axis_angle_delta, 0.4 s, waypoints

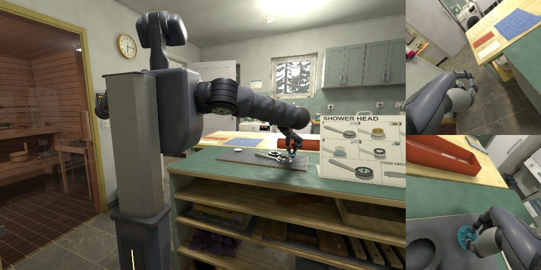R 650 -496 47, 0 0 -100, 62 -79 0, 6, tips 16 31 124, 15 62 126, 6 43 75, -10 41 66, -21 39 60. L 521 319 328, 0 0 -100, -100 0 0, 0, tips 33 -78 95, 29 -110 122, 5 -40 64, -10 -38 59, -22 -37 55. Base. Camera -569 -385 345, 92 34 -16, 34 -94 -3

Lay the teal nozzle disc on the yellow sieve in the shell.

right position: 0.1 0.0 -0.4; gripper: 0.4; thumb: -0.1 0.2 0.0; index: 0.1 -0.4 0.0; middle: 0.0 0.0 0.0; little: 0.0 0.0 0.0
left position: 0.1 -0.1 0.0; thumb: 0.0 0.0 0.0; index: 0.0 0.0 0.0; middle: 0.0 0.0 0.0; ring: 0.0 0.0 0.0; little: 0.0 0.0 0.0
base: 0.0 0.0 0.0
